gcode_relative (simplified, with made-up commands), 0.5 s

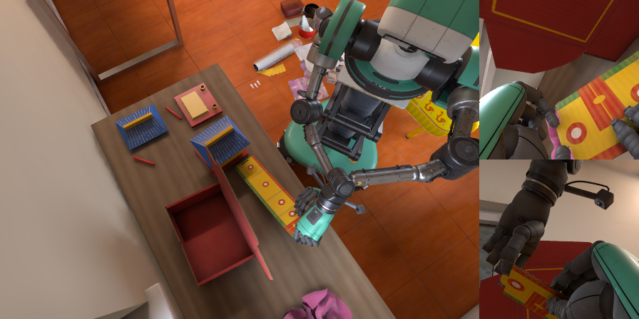R 656 -41 161, 94 -31 9, -23 -43 87, 0, tips 15 40 124, 21 52 125, 3 51 125, -12 50 122, -27 50 110. L 714 0 195, 23 42 -88, -86 51 1, 14, tips 17 -26 107, 18 -65 109, 6 -44 67, -10 -42 60, -21 -40 54. Base. Camera 901 -145 1135, -30 -16 -94, -47 88 0

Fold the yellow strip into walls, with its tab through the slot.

T1 M100 (thumb) 0.1 1.1 -0.8
T1 M100 (index) -0.5 -1.5 0.0
T1 M100 (ring) 0.3 0.1 -0.5
T1 M100 (little) -0.1 -1.7 0.0
T2 G91 G1 X-0.2 Y-0.9 Z1.7 A0.0 B0.0 C0.0 S22.4
T2 M100 (thumb) -0.2 8.0 0.8
T2 M100 (index) -1.0 -9.2 0.2
T2 M100 (middle) 0.0 0.0 0.9
T2 M100 (ring) 0.1 0.1 0.9
T2 M100 (little) -0.4 0.0 1.0
